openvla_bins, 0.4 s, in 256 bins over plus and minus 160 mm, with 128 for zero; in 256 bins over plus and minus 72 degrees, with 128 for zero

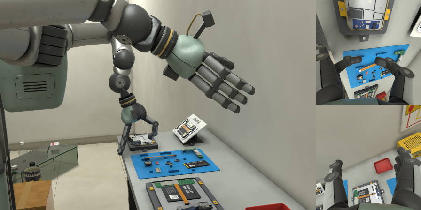R 152 -51 772, 87 43 24, -1 51 -86, 126, tips 0 -75 145, 23 74 147, 0 74 147, -23 74 147. L -45 133 1378, 39 91 14, 91 -40 10, 27, tips 0 23 129, 23 -99 133, 0 -22 131, -23 -99 133. Base. Camera 1298, -4 -98 -20

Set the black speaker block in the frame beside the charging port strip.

128 128 128 128 128 128 255 128 128 128 128 128 128 128 128 128 128 128 128 135 143 54 126 127 146 56 128 128 128 128 128 128 128 128 128 128 128 128 128 128 128
